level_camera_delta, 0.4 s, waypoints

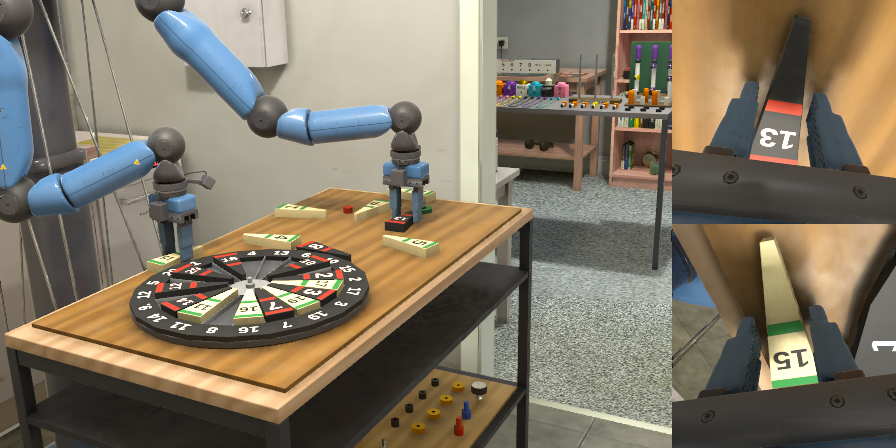R -351 535 1622, 0 100 0, 79 0 -61, 42. L 137 539 1831, 0 100 0, 86 0 -51, 42. Base. Camera 569, -1 29 96, 100 5 0

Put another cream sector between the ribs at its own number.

R500499501500500500484 L500499500500500500484 B500500500
